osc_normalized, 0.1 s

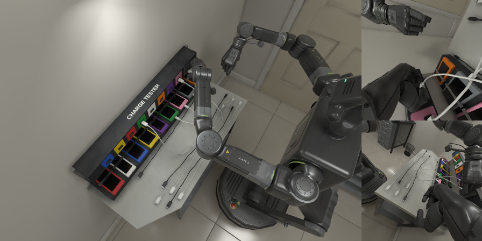R 494 -258 138, 0 0 -100, 0 100 0, 10, tips 18 29 106, 18 65 108, 6 43 74, -10 41 66, -21 39 60. L 651 -98 185, 68 0 -74, 2 100 2, 4, tips 17 -33 106, 18 -60 108, 7 -45 63, -10 -43 55, -22 -42 50. Base. Camera 268 551 1049, 27 -39 -88, -83 -56 -1

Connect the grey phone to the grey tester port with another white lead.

[0.000, 0.000, 0.000, 0.000, 0.000, 0.000, 0.78, 0.000, 0.000, 0.000, 0.000, 0.000, 0.000, 0.000, 0.000, 0.000, 0.000, 0.000, 0.000, 0.000, 0.000, 0.000, 0.006, -0.001, 0.002, 0.000, 0.000, 0.000, 1.00, 0.000, 0.000, 0.000, 0.000, 0.000, 0.000, 0.000, 0.000, 0.000, 0.000, 0.000, 0.000, 0.000, 0.000, 0.000, 0.000, 0.000, 0.000]
